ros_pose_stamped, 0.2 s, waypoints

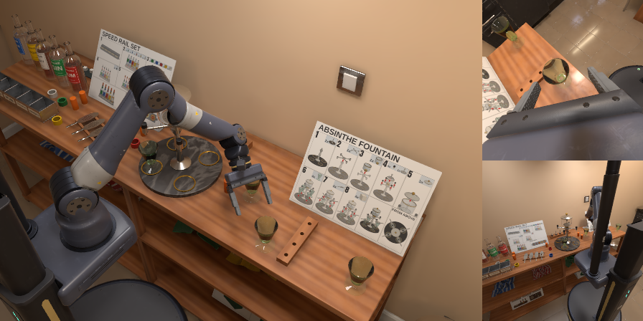R 412 -359 157, -35 -61 -71, -87 49 0, 96. Base. Camera -373 -870 1290, 58 41 -71, 58 -82 0
pose: {position: {x: 0.4118, y: -0.3591, z: 0.1575}, orientation: {x: 0.467, y: -0.798, z: 0.191, w: 0.329}}
gripper: {position: 0.0963}
base: {forward: 0.0000, left: 0.0000, turn_left: 0.000}

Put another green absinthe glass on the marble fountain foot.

pose: {position: {x: 0.4219, y: -0.3810, z: 0.1528}, orientation: {x: 0.462, y: -0.800, z: 0.193, w: 0.330}}
base: {forward: 0.0000, left: 0.0001, turn_left: 0.000}
